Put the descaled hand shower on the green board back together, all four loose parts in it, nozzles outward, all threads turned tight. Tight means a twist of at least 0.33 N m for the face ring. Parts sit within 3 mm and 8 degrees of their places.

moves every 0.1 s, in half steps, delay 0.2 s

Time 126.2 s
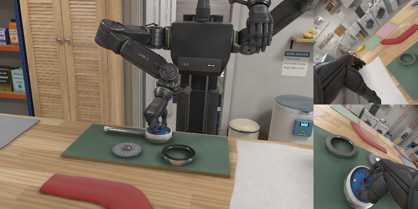C519 R504602473508600496442501418011t514522591i515554591m505538553r492536547l482535543e455528532 L569528462500600500516500599081t513510603i518411604m503410605r489410602l476412586e636489528

hold
R500498500
hold
hold
hold
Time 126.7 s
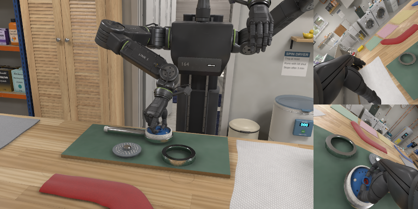C519 R504602473508600496442501418011t514522591i515554591m505538553r492536547l482535543e455528532 L569528462500600500516500599081t513510603i518411604m503410605r489410602l476412586e636489528

R499500503
hold
Rt501505499i501494498
R499498503t500501500i500499500
Rt500499500i500501500
Rt500498500i500502500
R500492500t500497500
R500480500t500497501i500503500
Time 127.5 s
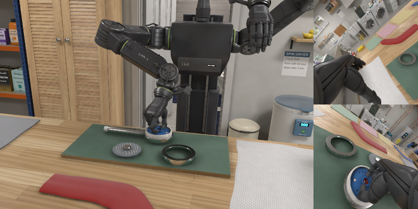C519 R504602473508600496442501418012t514522591i514555592m505538553r492536547l482535543e454528532 L569528462500600500516500599081t513510603i518411604m503410605r489410602l476412586e636489528

R494466494500496500500t499496500i499504500e500474504
R479460482501488502500t499496500i499507500m500499504r500500503l500500502e492470511
R461462464502478504500m500500505r500499503l500499503e484472517
R442474447504468507500m500500505r500498506l501498505
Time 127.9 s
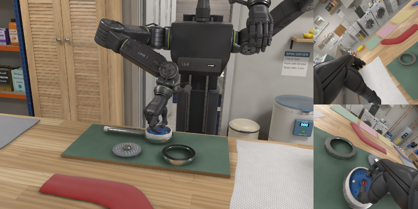C519 R503599472508600496443501418018t514518591i514559592m505538553r492536547l482535543e454525533 L569528462500600500516500599081t513510603i518411604m503410605r489410602l476412586e636489528

R431488435502460508500m500500505r500499503l500499503
R426498429502456508500m500499504r500500503l500500503
R422504426500458509500m500499504r500500502l500500501
R423510428500462509500l500500501e496518500
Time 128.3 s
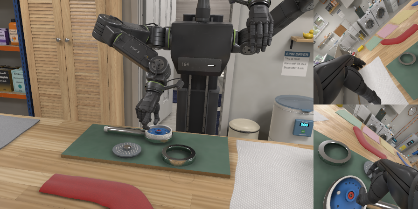C519 R494595463505600499458501409022t513516591i514563592m505537560r492534552l482533547e450524536 L569528462500600500516500599081t513510603i518411604m503410605r489410602l476412586e636489528

R431516435499470507500r500500502l500500501e503520494
R445520448
R461520464497490504500r500500501
hold
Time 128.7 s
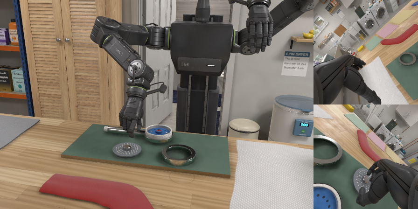C519 R483597452501600501477501403022t513515591i513563592m505536562r492534555l482533549e450527535 L569528462500600500516500599081t513510603i518411604m503410605r489410602l476412586e636489528

R489506492498498501500
hold
Rl501499501
hold
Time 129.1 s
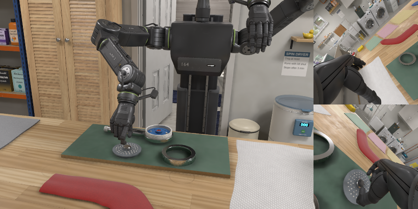C519 R479599448500600500480500402022t513515591i513563592m505536562r492534555l482534549e450529535 L569528462500600500516500599081t513510603i518411604m503410605r489410602l476412586e636489528

hold
R501512502
R501524502
R501532502
R501532502t500503500i500497500
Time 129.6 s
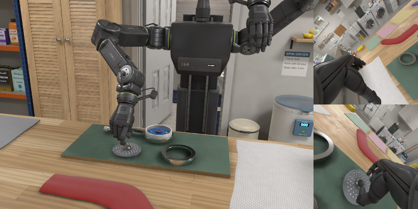C519 R479600448500600500480500402022t513515591i513563592m505536562r492534555l482533550e451530535 L569528462500600500516500599081t513510603i518411604m503410605r489410602l476412586e636489528

R501526502t501505500i501495500
R501518502i501495500
Ri501495500
Rt500502499i500495500
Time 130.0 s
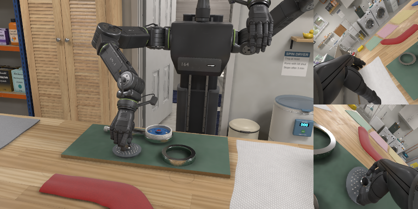C519 R479605448500600500480500402017t514518591i514560592m505536562r492534555l482533550e451532534 L569528462500600500516500599081t513510603i518411604m503410605r489410602l476412586e636489528

Ri500495500
Rt500502499i500495500
Rt500499500i500499500
Rt500503499i500497499m500500499r500500499l500500499
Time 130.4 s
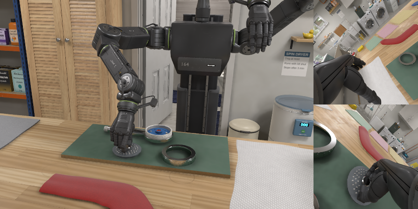C519 R479606448500600500480500402012t514521590i515554592m505536562r492534555l482533550e451532534 L569528462500600500516500599081t513510603i518411604m503410605r489410602l476412586e636489528

Rt500506498i501494497m500500497r500500497l500500498
Rt501508497i502493496
Rt501508498i502491497m500500497l501500498
Rm500500497r500500498l501500498
Rr500500498
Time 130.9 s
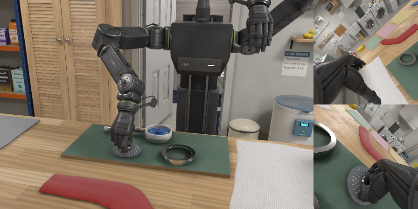C519 R479606448500600500480500402011t514522590i515554591m505536559r492534553l482533548e451533534 L569528462500600500516500599081t513510603i518411604m503410605r489410602l476412586e636489528

Rt500508497i501491496m500500497r500500498l500500498
R501498502
R501486502m500500497r500500498l500500498
R502470504
R504442507e497466506
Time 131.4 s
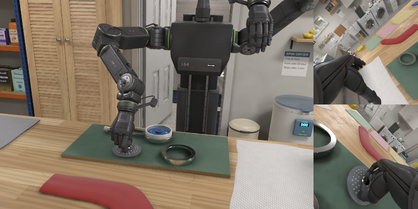C519 R479606448500600500480500402011t514522591i515554592m505536556r492534550l482533546e451532534 L569528462500600500516500599081t513510603i518411604m503410605r489410602l476412586e636489528

R513426516m500501498r500501498l500501499
R537434539
R563456564
R583478583
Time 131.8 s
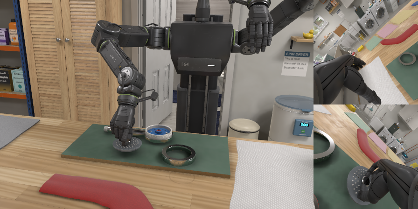C519 R480598449500600500480500402011t514522591i515554592m505537553r492534548l482533544e450526536 L569528462500600500516500599081t513510603i518411604m503410605r489410602l476412586e636489528

R589492591e500480504
R588500589r499501499l500501499e506484499
R581504584e511488494
R566504569
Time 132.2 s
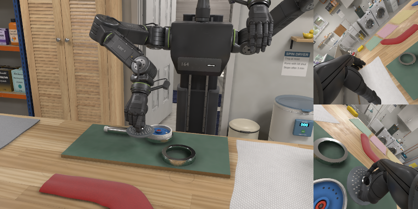C519 R492594461500600500480500402011t514522591i515554592m505537553r492535548l482534544e449523538 L569528462500600500516500599081t513510603i518411604m503410605r489410602l476412586e636489528

R550504551
R530502531
hold
R506500508500500500500
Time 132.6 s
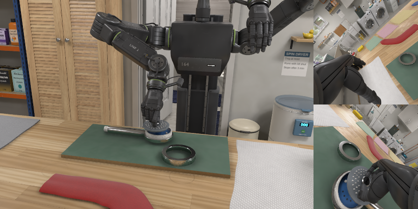C519 R502595471500600500480500402011t514522591i515554592m505537553r491535547l482535543e450522537 L569528462500600500516500599081t513510603i518411604m503410605r489410602l476412586e636489528

hold
hold
hold
hold
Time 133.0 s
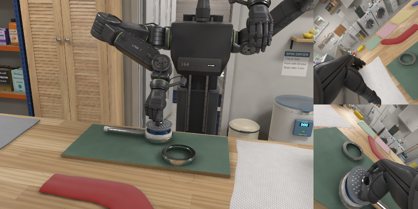C519 R503595473500600500480500402011t514522591i515554592m505537553r491535547l482535543e450522536 L569528462500600500516500599081t513510603i518411604m503410605r489410602l476412586e636489528

R499502503
R498506505
R498510505
R497512504
R499514503
R499514503
